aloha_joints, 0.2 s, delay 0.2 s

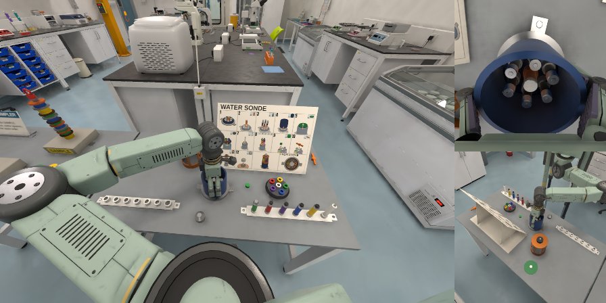R joints -57 99 89 130 83 85 25, 589 -54 48, 1 0 -100, -99 14 -1, 99. Torso joints 608. Base. Camera 236 -20 580, 68 -17 -71, -24 -97 0
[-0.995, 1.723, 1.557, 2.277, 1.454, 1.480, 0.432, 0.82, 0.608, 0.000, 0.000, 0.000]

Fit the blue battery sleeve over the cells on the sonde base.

[-0.990, 1.724, 1.555, 2.267, 1.442, 1.487, 0.446, 0.95, 0.609, 0.000, 0.000, 0.000]
